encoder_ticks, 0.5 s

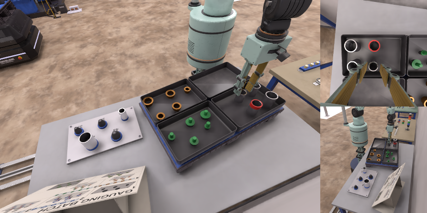R joints 108 38 129 0 12 -18, -148 -554 163, 0 0 -100, -100 0 0, 53. Torso joints 223. Base. Camera -647 -920 666, 16 62 -77, 94 -32 -7
3275,2486,3520,2047,2187,1844,53,223,0,0,2048

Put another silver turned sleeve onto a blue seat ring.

3274,2511,3523,2045,2156,1846,53,223,0,0,2048
